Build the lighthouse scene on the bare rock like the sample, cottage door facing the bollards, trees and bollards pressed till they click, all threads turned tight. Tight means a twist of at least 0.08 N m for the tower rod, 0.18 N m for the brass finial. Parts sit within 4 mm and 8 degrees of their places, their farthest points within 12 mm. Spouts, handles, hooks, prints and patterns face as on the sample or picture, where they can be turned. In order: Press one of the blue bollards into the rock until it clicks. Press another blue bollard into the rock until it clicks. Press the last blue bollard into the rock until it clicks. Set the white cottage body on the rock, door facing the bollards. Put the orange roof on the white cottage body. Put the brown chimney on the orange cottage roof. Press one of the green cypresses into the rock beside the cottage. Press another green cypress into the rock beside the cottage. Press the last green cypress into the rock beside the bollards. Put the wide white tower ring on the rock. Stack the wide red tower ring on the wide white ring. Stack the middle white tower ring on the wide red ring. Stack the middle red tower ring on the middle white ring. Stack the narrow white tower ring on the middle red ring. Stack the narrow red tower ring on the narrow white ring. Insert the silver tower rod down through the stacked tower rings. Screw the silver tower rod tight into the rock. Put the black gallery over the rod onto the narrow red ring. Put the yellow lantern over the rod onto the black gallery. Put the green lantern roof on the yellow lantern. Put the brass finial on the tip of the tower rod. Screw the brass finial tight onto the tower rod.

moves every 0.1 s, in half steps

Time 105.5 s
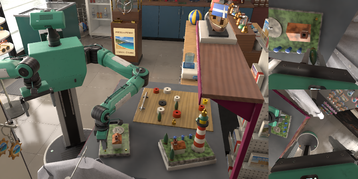C532 R389657455500600500418500442110e297613467 L455725464500600500497500400024e504662544

L497518502
L497522502e495508496
L498520501e495506496
L498518501e497506499
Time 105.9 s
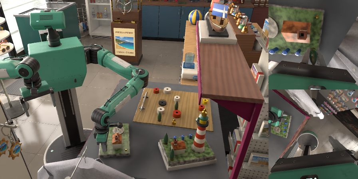C532 R389657455500600500418500442110e297613467 L454730463500600500497500400024e503664543

L499518503
L499518503
L499520503
L499528503
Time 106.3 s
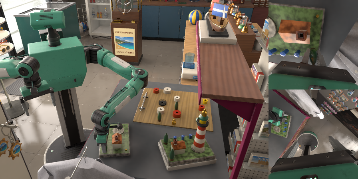C532 R389657455500600500418500442110e297613467 L454732464500600499497499400024e503665543

L499534503
L501536502501500502500
hold
hold
L499524503
